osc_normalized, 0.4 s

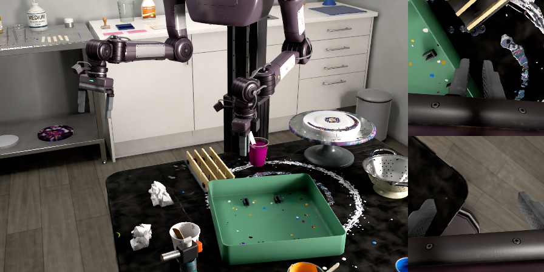R 471 -286 235, 26 0 -97, 0 -100 0, 110. L 316 206 137, 0 0 -100, -99 -13 0, 18. Base. Camera 1566 825 819, -78 -48 -41, -52 86 -2

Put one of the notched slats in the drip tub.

[0.000, 0.000, 0.000, 0.000, 0.000, 0.000, -1.00, -0.072, -0.309, -0.088, 0.003, -0.008, -0.465, 0.68, 0.000, 0.000, 0.000]
